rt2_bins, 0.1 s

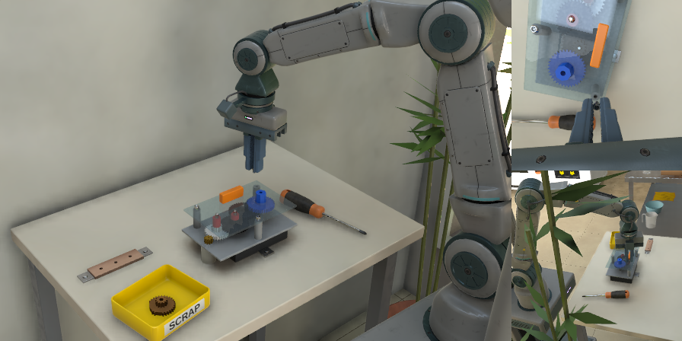R 486 162 982, -1 1 -100, 94 35 0, 8. Camera -422 875 1617, 68 -54 -49, -61 -79 2

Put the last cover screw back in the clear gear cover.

0 128 127 124 127 128 138 255
